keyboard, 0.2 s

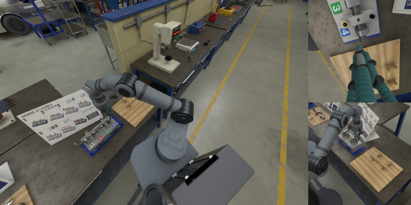R -331 701 385, 1 100 -1, -98 1 18, 12. Base. Camera 855, 0 81 58, 100 0 0

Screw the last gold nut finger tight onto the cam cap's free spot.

> a34 r25 s13 q17 x11
